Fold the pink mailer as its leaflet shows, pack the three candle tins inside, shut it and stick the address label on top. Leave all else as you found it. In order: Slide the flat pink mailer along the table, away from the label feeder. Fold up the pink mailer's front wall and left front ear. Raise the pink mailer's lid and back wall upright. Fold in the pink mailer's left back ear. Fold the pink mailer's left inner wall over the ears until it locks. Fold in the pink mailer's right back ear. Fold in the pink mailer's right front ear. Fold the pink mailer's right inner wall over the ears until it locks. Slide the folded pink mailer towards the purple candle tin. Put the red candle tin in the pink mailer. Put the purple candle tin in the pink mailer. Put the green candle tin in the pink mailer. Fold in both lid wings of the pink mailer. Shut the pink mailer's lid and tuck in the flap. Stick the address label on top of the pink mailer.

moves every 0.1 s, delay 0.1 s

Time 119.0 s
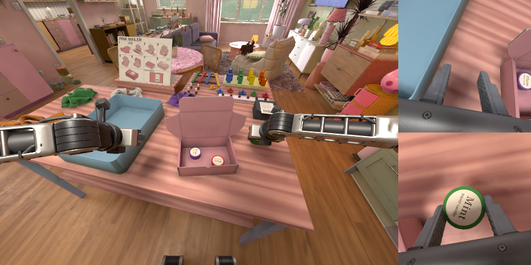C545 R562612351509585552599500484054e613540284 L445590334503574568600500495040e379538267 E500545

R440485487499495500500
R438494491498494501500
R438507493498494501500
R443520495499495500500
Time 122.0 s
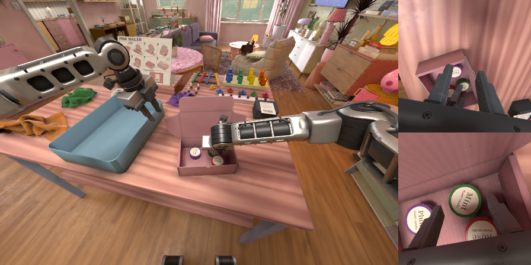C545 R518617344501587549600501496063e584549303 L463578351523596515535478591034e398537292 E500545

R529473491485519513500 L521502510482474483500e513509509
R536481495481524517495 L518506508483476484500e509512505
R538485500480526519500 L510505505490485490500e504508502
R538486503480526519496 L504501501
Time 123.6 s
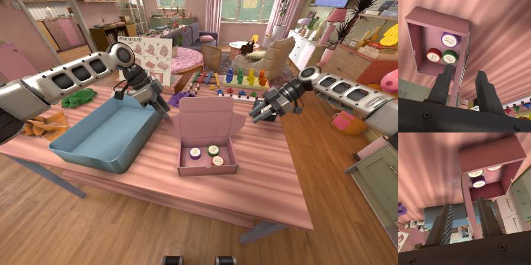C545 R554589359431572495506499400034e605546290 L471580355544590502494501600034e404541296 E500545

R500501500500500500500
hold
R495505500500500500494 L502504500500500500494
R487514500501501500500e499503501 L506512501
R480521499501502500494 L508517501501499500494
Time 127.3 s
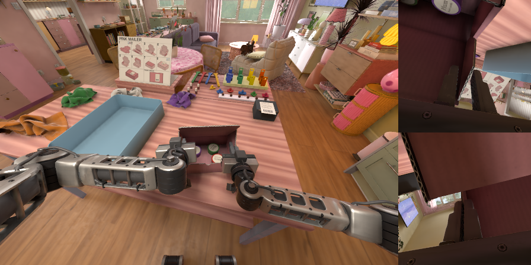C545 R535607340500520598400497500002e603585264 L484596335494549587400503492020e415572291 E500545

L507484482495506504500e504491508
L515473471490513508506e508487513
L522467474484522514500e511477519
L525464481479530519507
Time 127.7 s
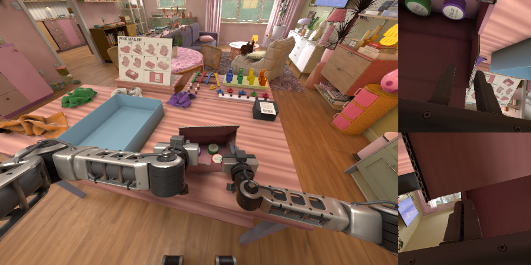C545 R535607340500520598400497500002e603585264 L488588326502558581400494506029e416568294 E500545

L522463486477534520500
L517465493478536520507e506456517
L511471508478536519500e500450513
L507478521478536518507
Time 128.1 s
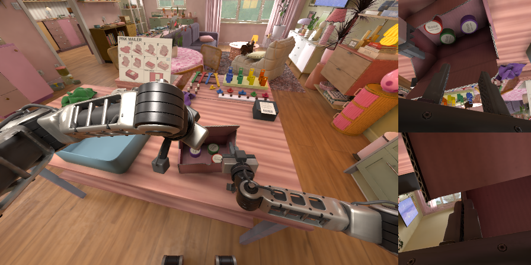C545 R535607340500520598400497500002e603585264 L497573322515584552423476559043e421552303 E500545

L504485530479536517500
L502494534480536516506
L500505532480535516500e528477509
Re499500500 L499512527481533515500e532477507
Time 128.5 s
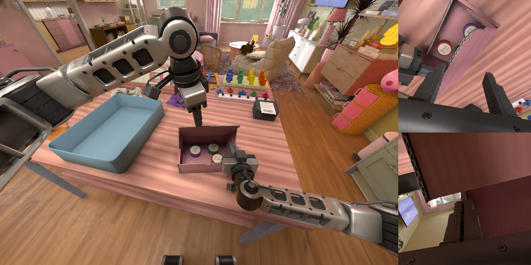C545 R535606340500520598400497500002e603585264 L498567335509598515471488595056e426538307 E500545

L498508516489520509500e522485504
L498504505497507503500
hold
L499501501
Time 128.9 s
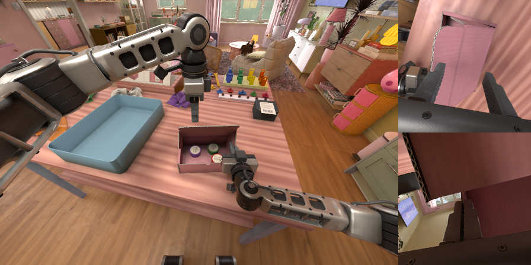C545 R535607340500520598400497500002e603585264 L498570340500600499497501600056e435531309 E500545

L500502500500500500504
L500509495500499500500
L500516490
L500519489
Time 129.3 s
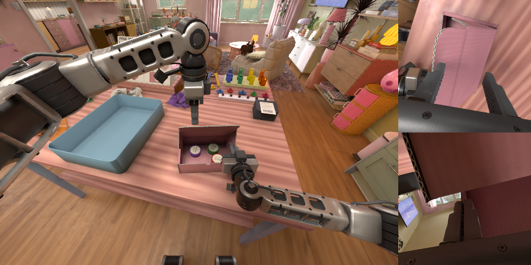C545 R535607340500520598400497500002e603585264 L498573339500600500496500600056e434533309 E500545

L500520490
R500501500499500500500 L500523492
L500525495
L500526499
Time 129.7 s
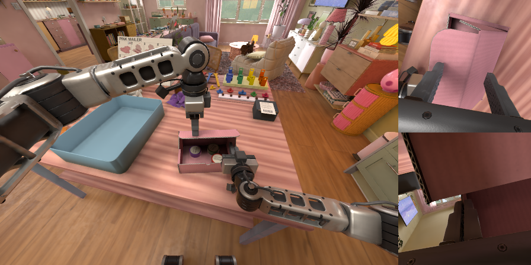C545 R535607340499519598400497500002e603585264 L498581335500600499496501600060e432537308 E500545

L500526503
L500524508499499500500
L499521511499499500494
L500515510508500500500
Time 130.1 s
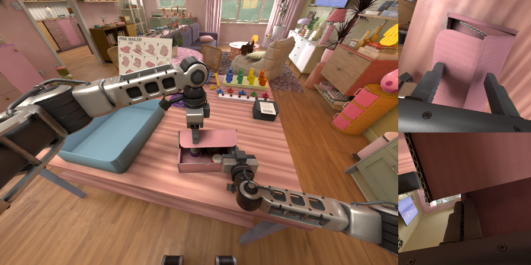C545 R535607340500519598400497501002e603585264 L498591336500600497495503600058e432543308 E500545

L500509508518500501485
L499506507522500501500
L499504506521500501490
L499503508520499501488e494496499
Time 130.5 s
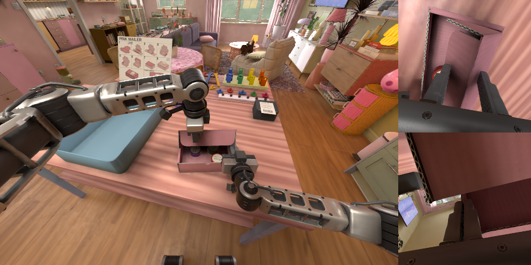C545 R535607340500520598400497500002e602585264 L498593339499597522496478597032e429544307 E500545

L500502507517499501490
L500502505510500501490
hold
hold
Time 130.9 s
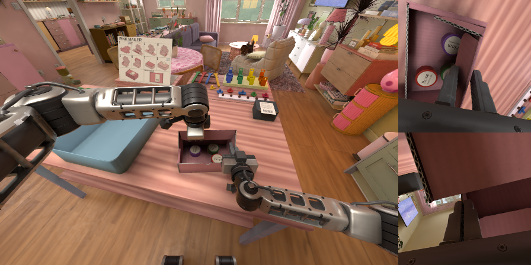C545 R535607340500520598400497500002e603585264 L498594341498591541496459591019e428543307 E500545

hold
hold
R500500500500500500514
hold
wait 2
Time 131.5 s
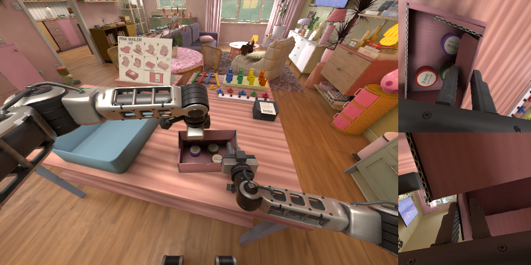C545 R535607340500520598400497500016e602585264 L498594341498591541496459591019e428543307 E500545

R500497485
R500492457
R509492463499498494503e516493485 L500507497507500500500
R525497503498495482500e523477501 L499514491518500501500
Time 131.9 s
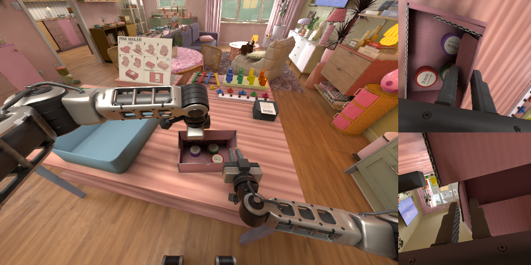C545 R535605328499521598400498500016e604586260 L498594341498591542496458590019e428543307 E500545

R535502535497493474500e525467510 L499520487524501501500
R540503545497493472500e522466509 L499523487525500501500
R544503546498494471505e518468508 L498524487523500502500
R540503544497493472500 L500521490522500501500
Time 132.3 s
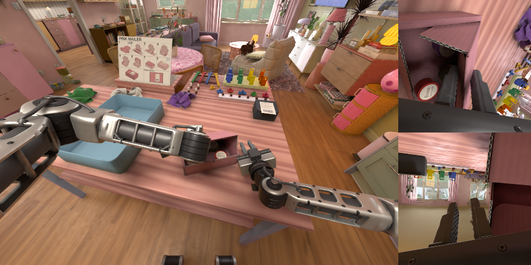C545 R550605342498525597407535489025e614573262 L498601336498570571497429570020e428548306 E500545

R538503543496492472500 L500517492514500501500
R538504543496492472500 L499512494502500501500
R539504543496492472505 L499509494490500500521
R539503542496492472500 L499508493481500500500
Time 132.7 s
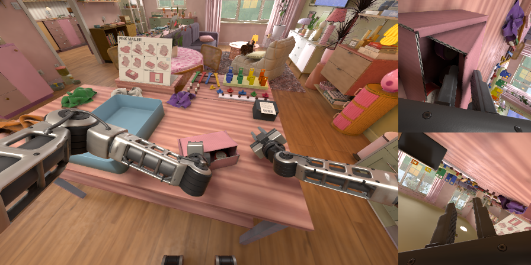C545 R567607361498531595432570476030e618563265 L498607332498560580498420560020e432555305 E500545

R539502541496492471503e497484517 L500505492476500500528
R539502541496492471500e494485520 L500502493475500500500
R540501541496492472503e492487521 L500500492477500499503
R540502540496493472500e488488524 L500500489480500499500
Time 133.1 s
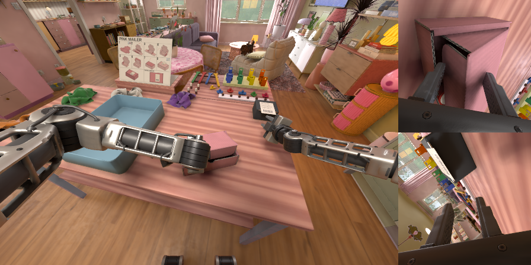C545 R585608380501537593472589465036e617556272 L498609329498583555497445583060e428553305 E500545

R531500531497494477500 L501502489485500500500
R515499514 L501505493491500500500
R503501502 L500511494495500500500
L500516495496500500500
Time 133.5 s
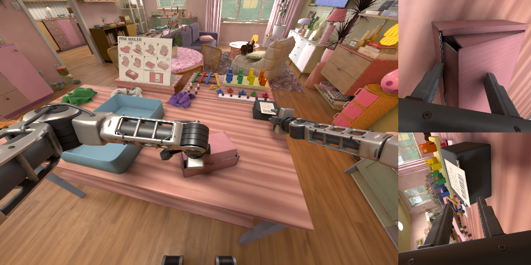C545 R595608391504539592498592461036e613553280 L498610325499592539497461592060e427552305 E500545

L500520497497500500500
L499521498498500500500
L499516499498500500500
L499509500
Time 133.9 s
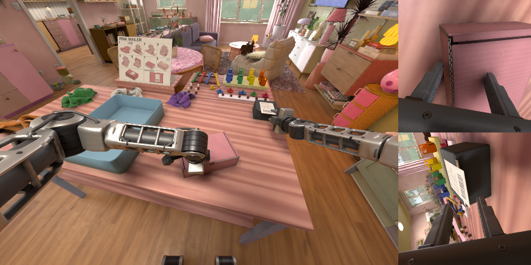C545 R595608391505539592498592461036e613553280 L498618324499594535497465594060e427556304 E500545

L499496500
L499479501
L496469508496500495481
L490474517491502488500
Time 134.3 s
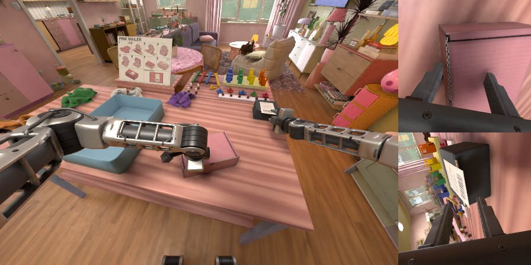C545 R595609390505539592497592461036e613553280 L498612324500594533497467594060e427554304 E500545

R500499500500500499500 L485483523487503483469
L483486526486503481500
L483486526486503481480
L483486526486503481500
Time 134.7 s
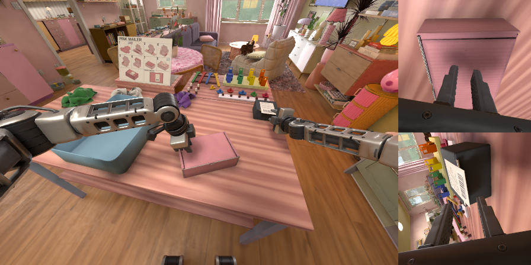C545 R595608390505539592498592461036e613553280 L491604335525596514494487599006e412551299 E500545

L487489520489503485500
L494494510495502492500
hold
hold
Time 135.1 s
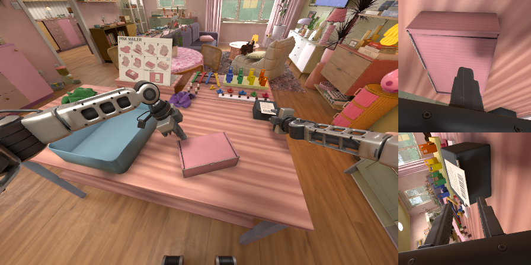C545 R595608390505539592498592461036e613553280 L487600342543590501497500600000e407552296 E500545

hold
hold
R500501500
R499502500
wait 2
